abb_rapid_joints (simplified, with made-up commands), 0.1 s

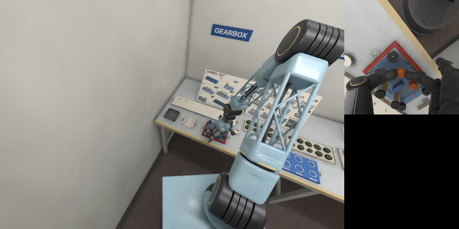R joints 33 45 13 125 -31 15 -100, 530 -182 34, -1 3 -100, -28 96 4, 15, tips 0 -22 157, 30 96 176, 0 16 157, -30 103 173. Torso joints 600. Base. Camera 15 200 930, 63 -3 -78, -5 -100 0
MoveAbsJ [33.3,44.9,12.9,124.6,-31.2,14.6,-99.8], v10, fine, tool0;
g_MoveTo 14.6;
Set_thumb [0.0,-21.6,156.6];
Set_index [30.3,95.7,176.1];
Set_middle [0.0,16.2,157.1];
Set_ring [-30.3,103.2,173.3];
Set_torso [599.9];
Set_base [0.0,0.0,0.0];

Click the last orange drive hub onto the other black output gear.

MoveAbsJ [33.8,44.6,13.5,124.7,-31.1,15.2,-100.0], v30, fine, tool0;
g_MoveTo 0.1;
Set_thumb [0.0,-7.4,149.9];
Set_index [30.3,95.6,176.2];
Set_middle [0.0,-6.2,146.1];
Set_ring [-30.3,108.0,170.0];
Set_base [0.1,0.0,0.0];
